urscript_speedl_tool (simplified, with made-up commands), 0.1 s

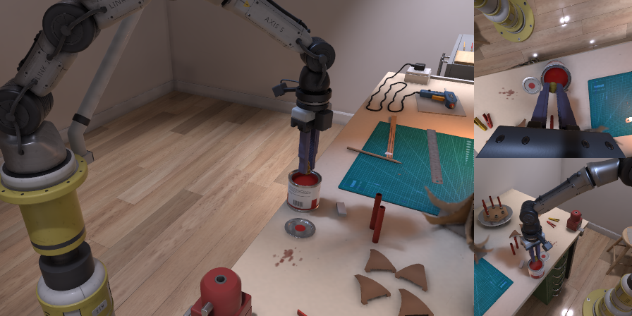R 147 436 740, 0 100 -1, 74 1 67, 14. Camera 542, 0 49 87, 100 1 0

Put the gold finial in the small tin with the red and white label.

speedl(in_tool([0.004, 0.017, 0.001, 0.00, 0.00, 0.00]), a=5)
rq_move(226)
